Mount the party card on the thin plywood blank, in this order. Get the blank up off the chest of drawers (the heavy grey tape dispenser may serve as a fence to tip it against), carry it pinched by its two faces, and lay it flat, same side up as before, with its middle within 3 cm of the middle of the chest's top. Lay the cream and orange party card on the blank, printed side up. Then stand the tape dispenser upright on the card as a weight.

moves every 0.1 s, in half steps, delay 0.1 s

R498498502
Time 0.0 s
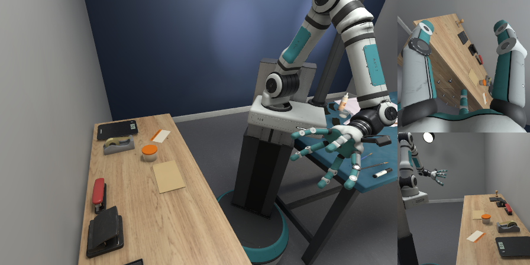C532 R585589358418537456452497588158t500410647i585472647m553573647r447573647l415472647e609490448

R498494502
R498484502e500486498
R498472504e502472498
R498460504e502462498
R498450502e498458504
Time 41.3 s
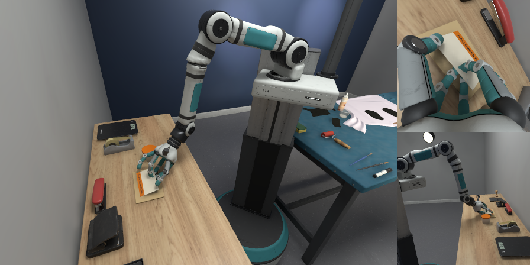C532 R455653407446564445447524581085t500430646i503499642m541557646r493509648l489497648e516515450

Ri485505487r505492494l508503494
Ri485505487r508490492l512504493
Ri501500500r504495495l507503495
Ri508497501r503497496l504502496
Rr502499497l502500497
Ri508497501r500500499l499500499
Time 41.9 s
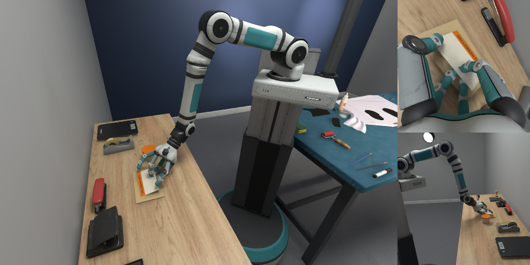C532 R455653407446565446447524581084t500430646i504499640m541557646r493509646l489497646e516515450

Ri508497500r498501501l497500501
Ri508497500r497502502l497500502
Ri511497502r498502501l497499501
Ri513496505r499502501
Ri515496505r499502500
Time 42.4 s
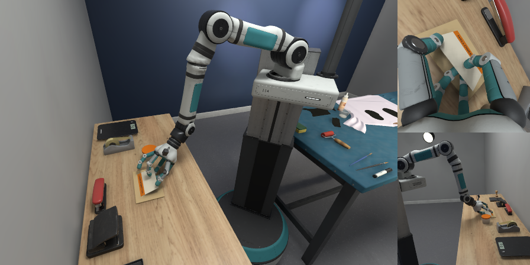C532 R455653407446565446447523581086t500430646i517494641m541557646r491511647l486496647e516515450

Ri514496504
Ri514496503
hold
hold
R508498508
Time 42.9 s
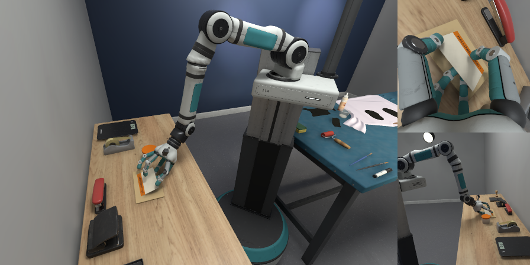C532 R455653407446565446447523581087t500430646i535489646m541557646r490513647l485495647e516515450

R513498515
R519498523
R522496529
R524496531
R524492529
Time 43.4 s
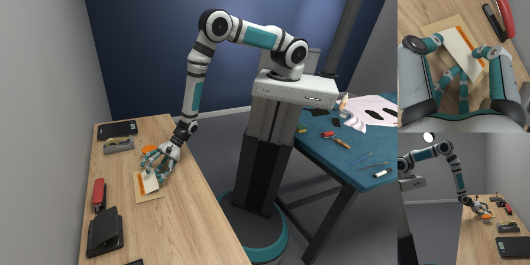C532 R459653412446565446447523581088t500430646i537488647m541557646r490513647l485495647e516513453

R523480527
R521462521
R513440511
R506426504
R502432502
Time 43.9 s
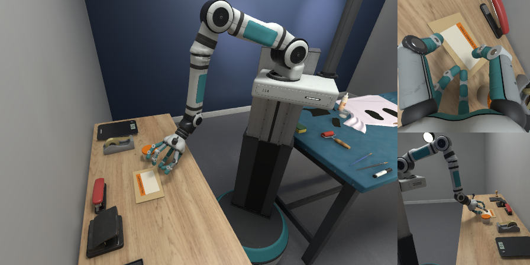C532 R463643417446564446447523581088t500430646i537488647m541557646r490513647l485495647e519502457

R502448502
R502472502
R502490500
hold
hold
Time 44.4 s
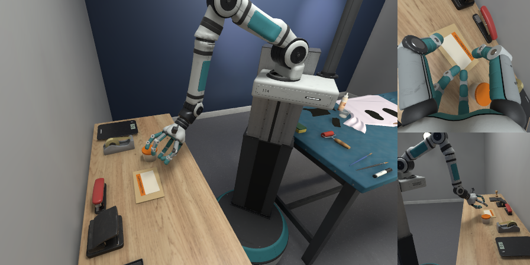C532 R463635417446565446447523581088t500430646i537488647m541557646r490513647l485495647e522496457

R502498502t500517500i512496500m494491500r495507500l492497500
Rt500519500i519494502m489485500
Ri519494502r490514505l485495504
Rt500506500i519494500r488516505l481494505
Ri519493499r488516505l481494505
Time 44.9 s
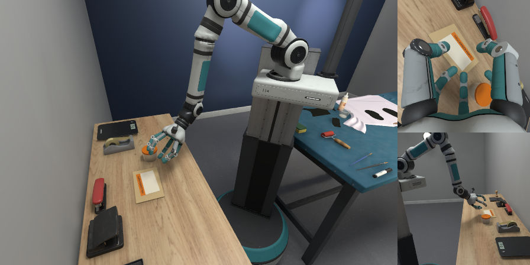C532 R463635417446565446447523581073t500448646i554483649m531544647r483522649l474492649e522496457

Ri519493497r489516502l480494503
Ri518494497r490515501l482494502
Ri514496497r490514500l483495500
Ri510497498r490513499l485495499
Ri508498499r491512498l486495498
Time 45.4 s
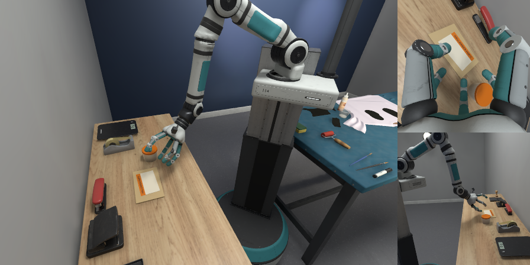C532 R463635417446565446447523581089t500449647i579474645m530542647r468545653l447483653e522496457

Ri507498499r491512497l486495497
Ri506498499r492512497l487496497
R502496502i507498498r492512496l487496496
R496488504502502502500i507498497r493509496l489497496
R490478509508504502500i506498497
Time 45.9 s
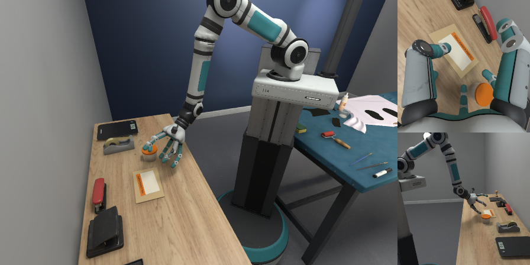C532 R463634417446565446447523581103t500449647i590471643m530542647r455562649l428477649e523495458

R479460515514506503500i504498499r498503499
R467444522520508505500
R457434528524512503500
R452434533524514501500
R446436535522516499500
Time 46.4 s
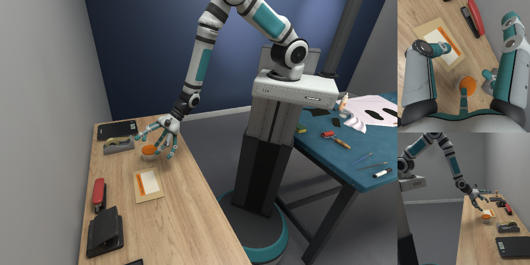C532 R454622423441571462453508588107t500449647i596469642m530542647r452566647l422475646e531483458

R440442537520516497500
R436450539516516495500
R432458544512518493500
R426468548510518491500
R423480552507518488500
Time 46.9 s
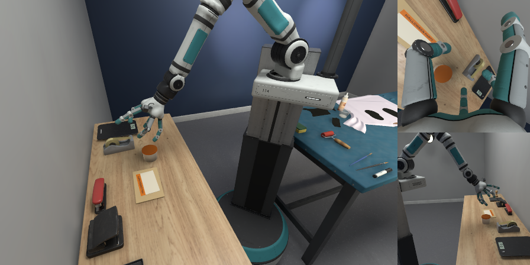C532 R436609434440578482467496594107t500449647i595469642m530542647r452566647l422475646e533479461

R421494552505518486500
R419508554503518484500
R421522556501516482500
R425534552499514482500
R432544546495512482500
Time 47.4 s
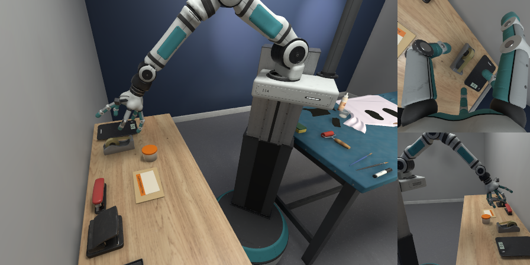C532 R415612448451587493482497598107t500449647i595469642m530542647r452566647l422475646e521494465

R438552543491508482500
R446554539487506485500
R454552532485504489500
R467538524490502493500
R483524515494502496500
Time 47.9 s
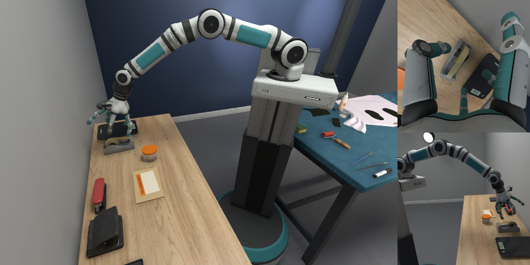C532 R399627458465593487488509599107t500449647i595469642m530542647r452566647l422475646e511521472

R494508506496500500500
hold
hold
hold
R504510500
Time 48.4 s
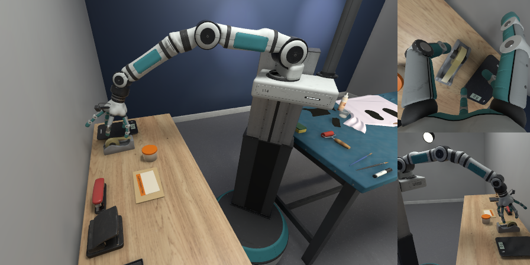C532 R398629459466593485488511599107t500449647i595469642m530542647r452566647l422475646e510524473

R504524498
R504542496
R504552496
R506556500
R504552502
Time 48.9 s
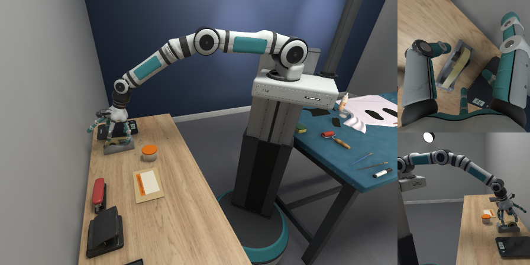C532 R398639459466593485488511599107t500449647i595469642m530542647r452566647l422475646e509533472

R502544502
R502534500
R504522500
R504514502
R502504502
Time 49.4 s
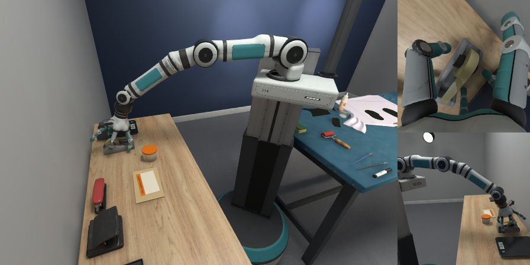C532 R398649459466593485488511599107t500449647i595469642m530542647r452566647l422475646e509542472

R504500502
hold
hold
Rt500498500m494491500r504494500l509503501
Rt500520500m495493503r512483503l520506503
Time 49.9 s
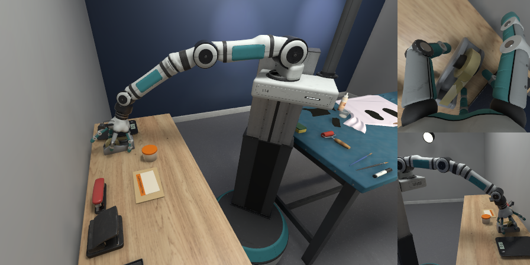C532 R398650459466593485488511599105t500449647i595469642m529541647r453565647l423476647e509542472

Rt500511505m495493503r512483503l520506503
Rt500511504m495493502r512483501l519506501
Rt500514502m495493502r512483500l519506500
Rt500519499m495493502r512484499l519506499
Rt500521497m494492501r511483498l519507498
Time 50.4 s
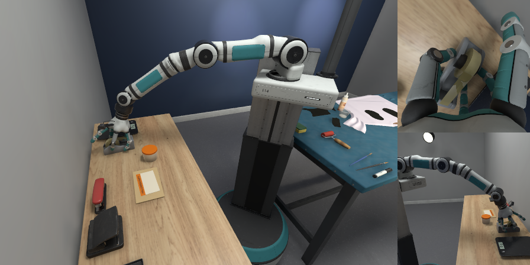C532 R398650458466593485488512599072t500465652i595469642m522531651r467549649l447482649e509542472

Rt500526493m494491500r509482498l518508498
Rt500527491m493488499l518510497
Rm493487497l517511496
Rm492486497r507479498l517512496
Rt500523491m492485496r507478497l516513495
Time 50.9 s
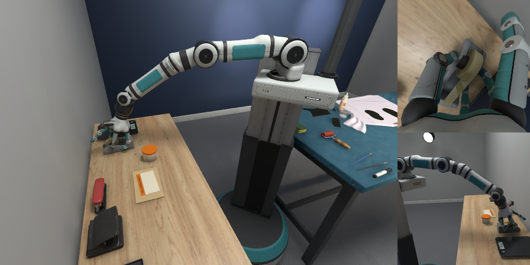C532 R398650458465592485488512599072t500469653i595469642m523534653r469552650l453484649e509542472

hold
R502492504
R502484502
R502470500
R506454496
R509444484500498500500
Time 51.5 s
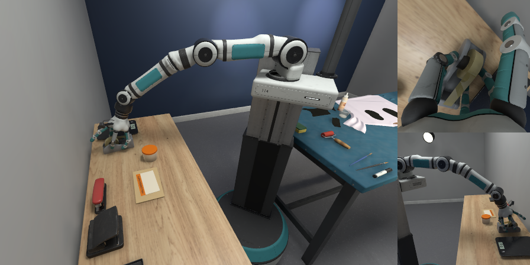C532 R398647458465593485488512599072t500470652i595469642m523535654r469553649l453486649e509537472

R517444471500494498500
R520458463500484498500
R522474461500474500500
R522488461500468500500
R522490461500466500500
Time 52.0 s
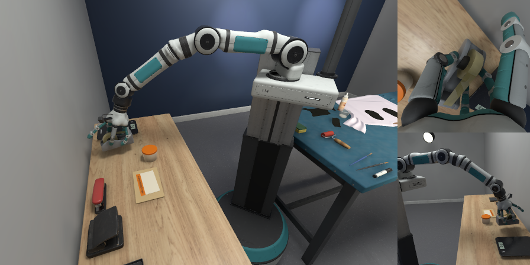C532 R402638449468593480474512596072t500470652i595469642m523535654r469553649l453486649e510527469

R522492463500464500500
R522492467500464500500
R522494469500464498500
R524494469500464498500
R524494467500464500500
